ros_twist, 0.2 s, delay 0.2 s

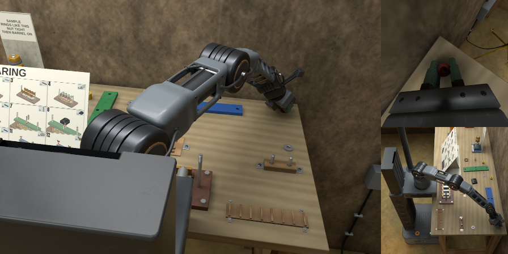R 689 -375 876, 46 -48 -74, -72 -70 1, 23. Base. Camera -351 -148 1522, 80 8 -60, 13 -99 3

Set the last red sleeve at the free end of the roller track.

twist: {linear: {x: -0.073, y: 0.041, z: 0.053}, angular: {x: 0.00, y: 0.00, z: -0.50}}
gripper: {position: 0.014}
cmd_vel: {linear: {x: 0.000, y: 0.000}, angular: {z: 0.00}}
